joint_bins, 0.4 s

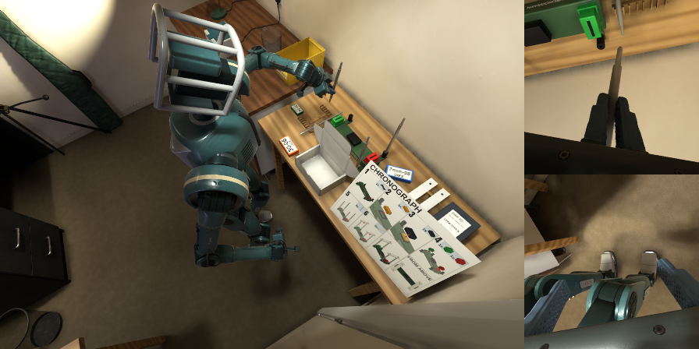R joints -26 19 -9 85 -132 50 -17, 203 -210 625, 12 43 -90, 12 -90 -41, 104. L joints 34 62 -34 129 35 -92 47, 468 328 1070, 61 23 -76, -10 97 22, 10. Torso joints 492. Base. Camera 260 -511 1896, -11 47 -87, 99 -1 -13

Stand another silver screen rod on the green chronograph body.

128 128 128 127 128 128 127 241 101 121 127 120 106 148 182 1 129 128 128 128
